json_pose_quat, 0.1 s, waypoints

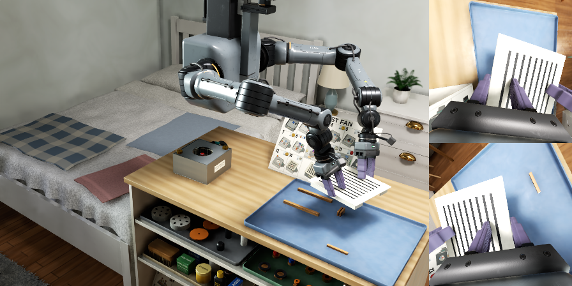R 539 -77 160, 36 15 -92, -28 -92 -27, 43. L 589 81 161, 21 -33 -92, -28 -92 26, 44. Base. Camera 980 -1458 1004, -52 74 -44, 81 58 2
{"right": {"position": [0.539, -0.077, 0.160], "rotation": [0.109, -0.965, 0.167, -0.170], "gripper": 0.043}, "left": {"position": [0.589, 0.081, 0.161], "rotation": [0.151, 0.972, -0.125, 0.129], "gripper": 0.044}, "base": [0.000, 0.000, 0.000]}

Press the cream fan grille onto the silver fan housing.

{"right": {"position": [0.539, -0.074, 0.160], "rotation": [0.114, -0.965, 0.164, -0.170], "gripper": 0.042}, "left": {"position": [0.586, 0.077, 0.161], "rotation": [0.159, 0.971, -0.122, 0.130], "gripper": 0.043}, "base": [-0.064, -0.024, 0.078]}
